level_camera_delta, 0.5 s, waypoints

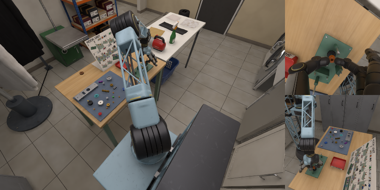R 26 808 993, 4 100 0, 97 -4 -23, 11, tips 0 -20 158, 30 105 171, 0 15 161, -30 113 167. Base. Camera 863, 0 81 59, 100 0 0

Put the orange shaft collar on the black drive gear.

R500509501500500500489t500504498i500500500m500495498r500500500 B500500500
